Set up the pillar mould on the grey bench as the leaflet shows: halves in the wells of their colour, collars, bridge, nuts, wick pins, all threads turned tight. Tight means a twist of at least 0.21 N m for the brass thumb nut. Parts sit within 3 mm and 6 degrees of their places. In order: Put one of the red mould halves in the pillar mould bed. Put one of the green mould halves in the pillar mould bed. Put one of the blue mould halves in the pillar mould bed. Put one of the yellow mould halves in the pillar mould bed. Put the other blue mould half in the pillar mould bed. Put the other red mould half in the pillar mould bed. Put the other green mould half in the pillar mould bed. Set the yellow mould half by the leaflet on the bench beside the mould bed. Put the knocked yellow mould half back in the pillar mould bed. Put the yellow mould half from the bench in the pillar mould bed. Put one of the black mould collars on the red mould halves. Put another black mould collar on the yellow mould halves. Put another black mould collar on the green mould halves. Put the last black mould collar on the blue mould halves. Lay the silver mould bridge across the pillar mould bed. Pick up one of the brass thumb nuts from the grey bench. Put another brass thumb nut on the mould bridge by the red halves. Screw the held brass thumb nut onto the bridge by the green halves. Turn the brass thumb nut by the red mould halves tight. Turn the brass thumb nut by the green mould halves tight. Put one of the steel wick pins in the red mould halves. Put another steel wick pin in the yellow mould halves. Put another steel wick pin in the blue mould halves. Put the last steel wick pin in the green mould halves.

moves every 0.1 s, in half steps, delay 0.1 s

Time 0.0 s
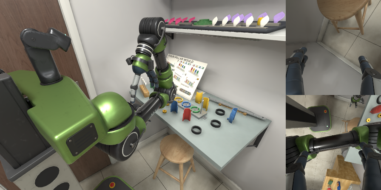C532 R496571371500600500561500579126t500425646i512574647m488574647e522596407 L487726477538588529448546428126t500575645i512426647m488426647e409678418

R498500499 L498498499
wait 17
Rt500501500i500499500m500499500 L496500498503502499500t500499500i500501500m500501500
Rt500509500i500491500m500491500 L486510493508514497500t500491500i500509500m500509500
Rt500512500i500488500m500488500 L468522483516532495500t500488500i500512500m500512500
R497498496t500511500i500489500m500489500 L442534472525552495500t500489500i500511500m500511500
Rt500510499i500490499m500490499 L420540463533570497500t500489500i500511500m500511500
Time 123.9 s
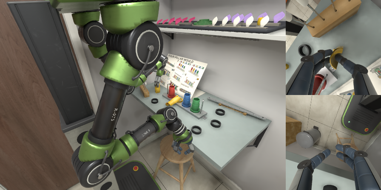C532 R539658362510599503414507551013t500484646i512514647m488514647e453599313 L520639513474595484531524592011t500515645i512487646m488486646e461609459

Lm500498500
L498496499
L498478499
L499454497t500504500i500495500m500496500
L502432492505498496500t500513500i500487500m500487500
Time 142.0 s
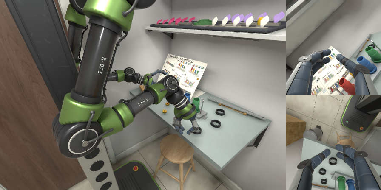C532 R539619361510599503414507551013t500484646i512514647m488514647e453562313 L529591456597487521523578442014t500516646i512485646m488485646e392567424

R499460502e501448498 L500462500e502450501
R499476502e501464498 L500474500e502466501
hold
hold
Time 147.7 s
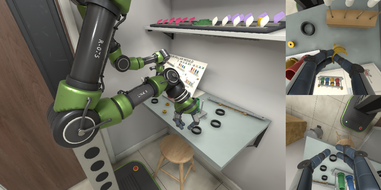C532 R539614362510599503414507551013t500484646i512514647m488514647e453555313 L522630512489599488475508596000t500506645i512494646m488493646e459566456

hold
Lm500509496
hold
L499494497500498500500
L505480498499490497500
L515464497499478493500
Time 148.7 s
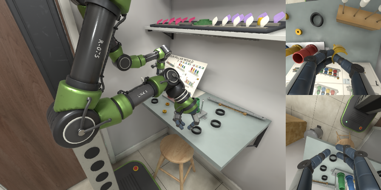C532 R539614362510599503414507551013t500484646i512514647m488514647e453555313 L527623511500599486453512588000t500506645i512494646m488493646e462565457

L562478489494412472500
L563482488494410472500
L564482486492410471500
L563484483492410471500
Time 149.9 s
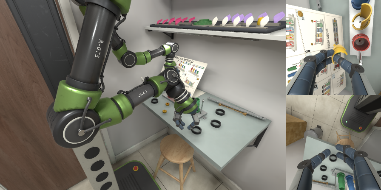C532 R539614362510599503414507551013t500484646i512514647m488514647e453555313 L557617498543589513422544456000t500506645i512494646m488493646e471561459

L529516436466412514500
L524520433464414517500
L520524431462418521500
L513526432462422521500
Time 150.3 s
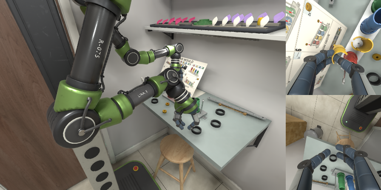C532 R539614362510599503414507551013t500484646i512514647m488514647e453555313 L562621488528595513450526418000t500506645i512494646m488493646e477558459

L505526439466432518500
L495526445472444515500
L483522455482462509500
L476520465
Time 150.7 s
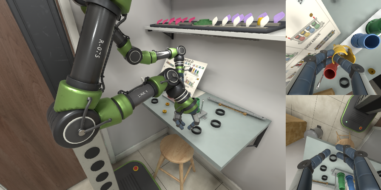C532 R539614362510599503414507551013t500484646i512514647m488514647e453555313 L562625479516599505479508403000t500506645i512494646m488493646e478557459

L477514479
hold
R498498499
L496500498
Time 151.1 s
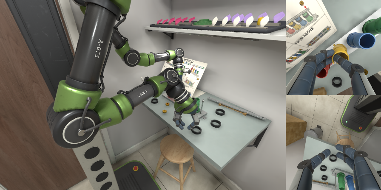C532 R539613362510599503414507551013t500484646i512514647m488514647e453555313 L559627476515599504482507402000t500506645i512494646m488493646e476559458

hold
hold
hold
hold
L495500497500498500500
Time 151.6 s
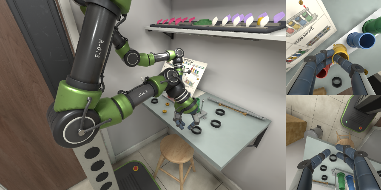C532 R539613362510599503414507551013t500484646i512514647m488514647e453555313 L559627476515599504482507402000t500506645i512494646m488493646e475559458

L493502496
L489504494
L489504494500498500500
L491504495
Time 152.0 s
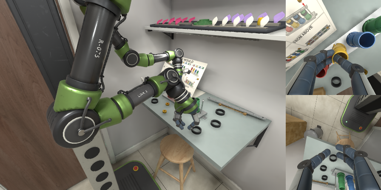C532 R539613362510599503414507551013t500484646i512514647m488514647e453555313 L559628476515599504483506402000t500506645i512494646m488493646e475559457

L493506496
L495506497
L496508498
L496508498
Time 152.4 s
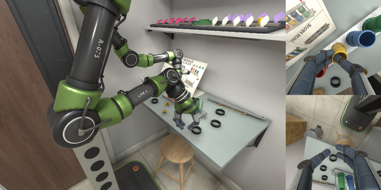C532 R539613362510599503414507551013t500484646i512514647m488514647e453555313 L558629475515599504483506402000t500506645i512494646m488493646e474560457

L498508499
L498508499
L500508500
L500510500
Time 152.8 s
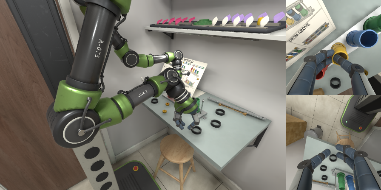C532 R539613362510599503414507551013t500484646i512514647m488514647e453555313 L558630475515599504483506402000t500506645i512494646m488493646e474560457

L500510500
L497508501
hold
hold
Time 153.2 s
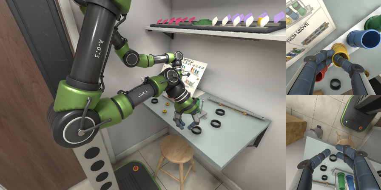C532 R539613362510599503414507551013t500484646i512514647m488514647e453555313 L558632475515599504483506402000t500506645i512494646m488493646e474560457

L498500499
hold
L498500499
Lt500492496i500509496m500507497
Lt500497499i500503499m500503499
Lt500501500i500499500m500499500
Lt500502500i500498500m500498500
Lt500503500i500496500m500496500
Lt500504500i500496500m500496500
Lt500508500i500493500m500493500
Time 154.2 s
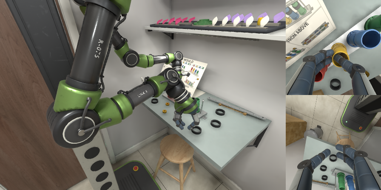C532 R539613362510599503414507551013t500484646i512514647m488514647e453555313 L558632475515599504483506402000t500508645i512492647m488491646e474560457

Lt500506500m500496500
Li500496500
hold
L498494499
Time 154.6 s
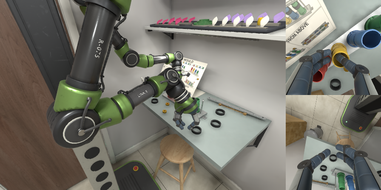C532 R539613362510599503414507551013t500484646i512514647m488514647e453555313 L558632475515599504483506402012t500515645i512486647m488486646e474560457

L498476499
L494454499500496500500t500505500i500496500m500496500
L475440500504478502500t500513500i500487500m500487500
L452440502505452503500t500521500i500479500m500479500
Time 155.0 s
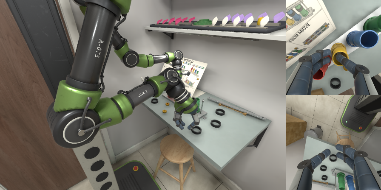C532 R539613362510599503414507551013t500484646i512514647m488514647e453555313 L558629475515599504484506402014t500516645i512485647m488485646e474560457

L419460503504424505500t500522500i500478500m500478500
L396484504503402504500
L379514507496386503500
L374536509492380503500
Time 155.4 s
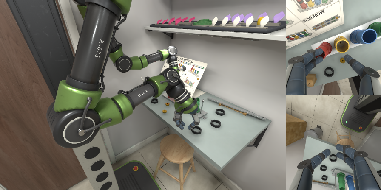C532 R539613362510599503414507551013t500484646i512514647m488514647e453555313 L546622476509599512525509404060t500540645i512462647m488462646e454568450

L373554510486378502500
L375564511482380500500
L382568510483386498500
L392566509485398499500
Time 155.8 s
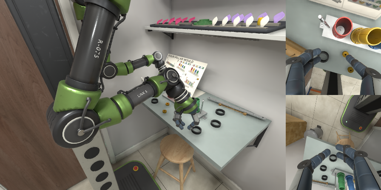C532 R539613362510599503414507551013t500484646i512514647m488514647e453555313 L525631478501600507580504440064t500541645i512460647m488461646e434571440

L411554506488416498500
L432542505492436498500
L460526504496460498500
L479514501498480499500
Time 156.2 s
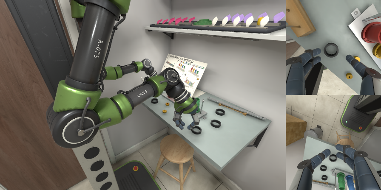C532 R539613362510599503414507551013t500484646i512514647m488514647e453555313 L513639479500600500598500478064t500541645i512460647m488461646e425570434

hold
hold
hold
hold
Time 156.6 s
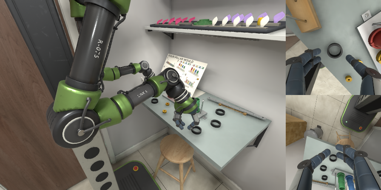C532 R539613362510599503414507551013t500484646i512514647m488514647e453555313 L510640479500600499599499487064t500541645i512460647m488461646e423570433

hold
L505514494
L510532489
L510546489
L506554492502500501500
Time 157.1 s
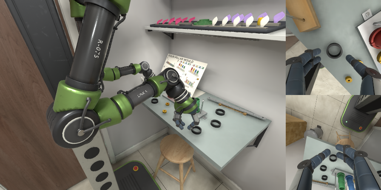C532 R539613362510599503414507551013t500484646i512514647m488514647e453555313 L511643478500600500599500487064t500541645i512460647m488461646e424570434

L502554496
L499548497
L498532499
hold
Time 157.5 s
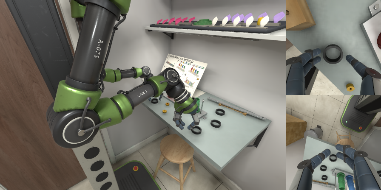C532 R539613362510599503414507551013t500484646i512514647m488514647e453555313 L512651477500600500599500486064t500541645i512460647m488461646e425570435

L500506500
Lt500496500i500504500m500504500
Lt500495500i500505500m500505500
Lt500495500
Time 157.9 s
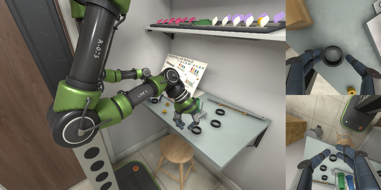C532 R539613362510599503414507551013t500484646i512514647m488514647e453555313 L512653477500600500599500487061t500540645i512462647m488462646e426570435

Lt500495500i500505500m500505500
Lt500495500i500505500m500505500
Lt500495500i500505500
Lt500501500i500505500m500499500
Lt500497500i500502500m500502500
Lt500492498i500505499m500505499
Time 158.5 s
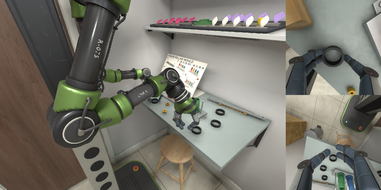C532 R539613362510599503414507551013t500484646i512514647m488514647e453555313 L512653477500600500599500487052t500535646i512468647m488466646e426570435

Lt500487497i500507498m500509498
L498498499i500508498
L498486499i500509498m500509499
L498472499
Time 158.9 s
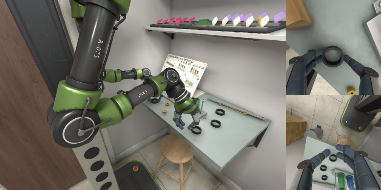C532 R539613362510599503414507551013t500484646i512514647m488514647e453555313 L512653477500600500599500487049t500533645i512468647m488467646e426570435

L500464500
L500464500
hold
L498486499
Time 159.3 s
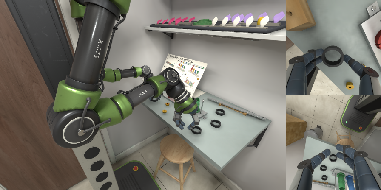C532 R539613362510599503414507551013t500484646i512514647m488514647e453555313 L512647477500600500599500487049t500533645i512468647m488467647e424570434

hold
hold
hold
hold
L506476501
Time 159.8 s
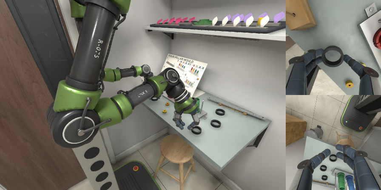C532 R539613362510599503414507551013t500484646i512514647m488514647e453555313 L512647477500600500599500486049t500533645i512468647m488467647e424570434

L516452504498498499500
L541424508498496499500
L563406513498492499500
L587398519498488499500
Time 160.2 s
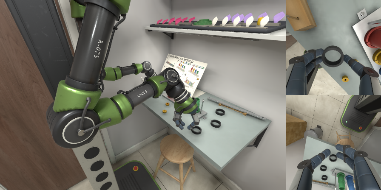C532 R539613362510599503414507551013t500484646i512514647m488514647e453555313 L515639478500600500599500488049t500533645i512468647m488467647e425570435

L603396522496486500500
L618410528497484501500
L623426533499482502500
L612460536500482504500
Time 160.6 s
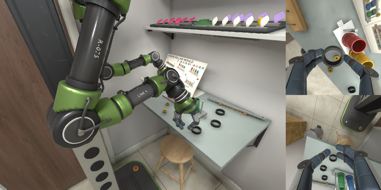C532 R539613362510599503414507551013t500484646i512514647m488514647e453555313 L534623483500600498600500497049t500533645i512468647m488467647e441570444

L592490536500484504500
L559514529
L531526518
L510522507
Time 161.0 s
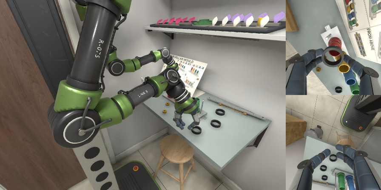C532 R539613362510599503414507551013t500484646i512514647m488514647e453555313 L546622487498600498600502503049t500533645i512468647m488467647e452569449

L501512503501498498500
L497504501
hold
hold
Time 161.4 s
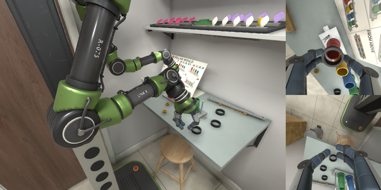C532 R539613362510599503414507551013t500484646i512514647m488514647e453555313 L547625488498600498600502504049t500533645i512468647m488467647e453568450

hold
hold
L498500499
L498504499
L498508499
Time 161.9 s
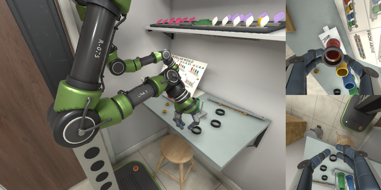C532 R539613362510599503414507551013t500484646i512514647m488514647e453555313 L547625488498600498600502504049t500533645i512468647m488467647e453568450

L498512499
L498512499
L498512499
L498512499
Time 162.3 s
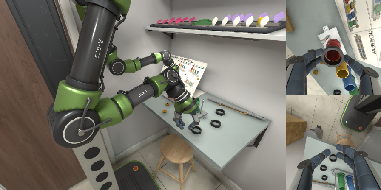C532 R539613362510599503414507551013t500484646i512514647m488514647e453555313 L547627488498600498600502504049t500533645i512468647m488467647e453568450

L498512499
L498512499
L498512499i500510498m500510498
L498512499
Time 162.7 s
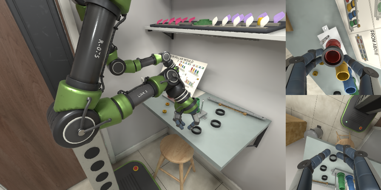C532 R539613362510599503414507551013t500484646i512514647m488514647e453555313 L547629488498600498600502504049t500533645i512468647m488467647e453568450

L498512499
L498512499
L498512499
L498514499
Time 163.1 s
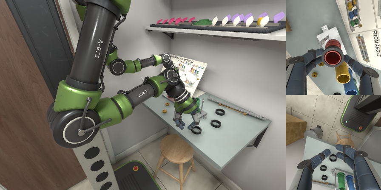C532 R539613362510599503414507551013t500484646i512514647m488514647e453555313 L547631488498600498600502504049t500533645i512468647m488467646e453568450

L498512499
L498512499
L497512501
L497514501
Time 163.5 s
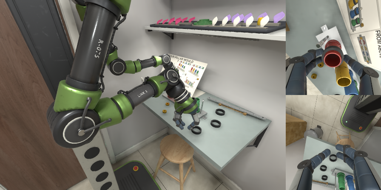C532 R539613362510599503414507551013t500484646i512514647m488514647e453555313 L547633488498600498600502504049t500533645i512468647m488467646e454568450

L497512501
L498510499
hold
hold
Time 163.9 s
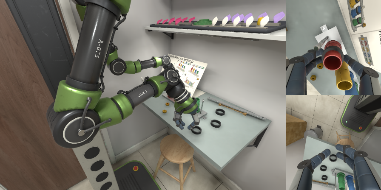C532 R539613362510599503414507551013t500484646i512514647m488514647e453555313 L547635488498600498600502504049t500533645i512468647m488467646e454568450

hold
Rt500497500i500504500m500504500 Lt500492499i500507499m500508499
Rt500488500i500513500m500512500 Lt500497500i500502500m500503500
Rt500480500i500521500m500520500 Lt500501500i500499500m500499500
Rt500478500i500523500m500523500 Lt500502500i500498500m500498500
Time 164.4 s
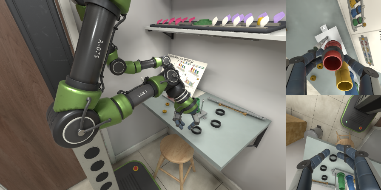C532 R539613362510599503414507551019t500481646i512517647m488517647e453555313 L547635488498600498600502504049t500533645i512468647m488467647e454568450

Lt500503500i500497500m500497500
hold
hold
Rm500501500
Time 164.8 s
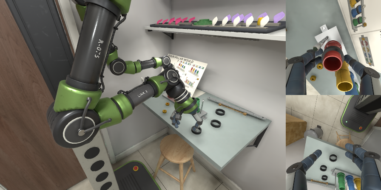C532 R539613362510599503414507551063t500460646i512540647m488540647e453555313 L547636488498600498600502504055t500536645i512465647m488464647e454568450

R499502502500498500500 L498494499t500501500i500499500
R513514518499490502500 L498474499
R529532540498478504500 L498450499502500501500
R551552567497464505500 L496430498502504501500
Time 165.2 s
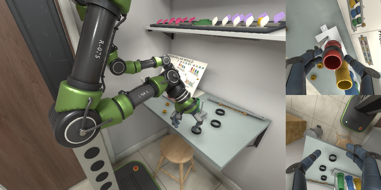C532 R540615363509600503413506548064t500459646i512540647m488540647e453556313 L547634488498600498600502504056t500537645i512464647m488463647e454568450

R568570590496452507500 L491424495505512503500
R580580605494444508500 L478432491511530506500
R586586612494440508500 L464448486520552510500
R584584611495440506500 L450464483525570513500
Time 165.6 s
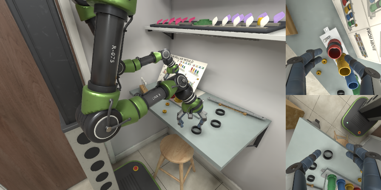C532 R553628379503600501402503520064t500459646i512540647m488540647e468565326 L544622487496600504600504491057t500537645i512464647m488463647e451569449

R577578603497444505500 L444476482528584515500
R562562584498454504500 L439486482530590516500
R546546563499466502500 L439492484530592516500
R528528537502478501500 L439494484530594516500
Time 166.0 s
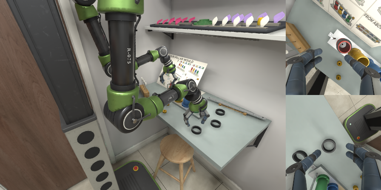C532 R564639394500600499400500493064t500459646i512540647m488540647e481570337 L535619485495597523584517448057t500537645i512464647m488463647e445570445

L438494485527594517500
R503504506 L438496485527594517500
L438496485527594517500
L437498487527594517500
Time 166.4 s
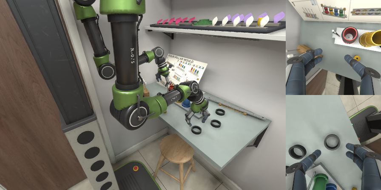C532 R565641396500600500401500488064t500459646i512540647m488540647e483570339 L526618483503592540546534418057t500537645i512464647m488463647e437571441

L437498487525594517500
L436498489524594519500
L438496490524594519500
L438496490524594519500
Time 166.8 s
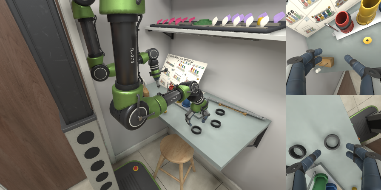C532 R566641396500600500401500488064t500459646i512540647m488540647e483570339 L516618482518587547496548412057t500537645i512464647m488463647e428571438

L438496490521594520500
L436496489520594522500
L437496492519596524500
L437496492519596524500
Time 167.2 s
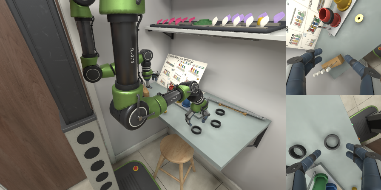C532 R565641396500600500401500488064t500459646i512540647m488540647e483570339 L507617481533584543449554433057t500537645i512464647m488463647e419570433

L438496493518594525500
L437496492518594525500
L438494493517594527500
L438494493516594529500
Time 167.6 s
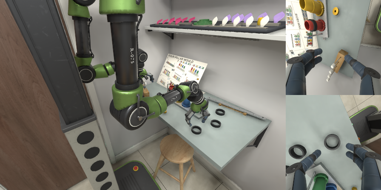C532 R566641396500600500401500488064t500459646i512540647m488540647e483570339 L497617479542585532417550475057t500537645i512464647m488463647e411568429

L441494492518594530500
L441494492517594532500
L440494494517594532500
L442494495516592533500
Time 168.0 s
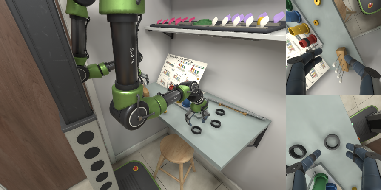C532 R565641396500600500401500488064t500459646i512540647m488540647e483570339 L489616478541589520409538519057t500537645i512464647m488463647e406566426

L442494495516592533500
L443494493515592535500
L445494494515592535500
L445492494517592536500
